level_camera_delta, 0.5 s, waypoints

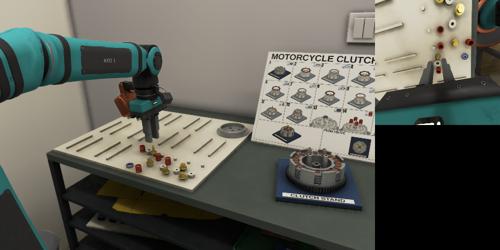R -128 377 874, 0 100 1, -54 1 -84, 21. Camera 1312, -2 37 93, 100 6 0

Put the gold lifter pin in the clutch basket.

R500528499
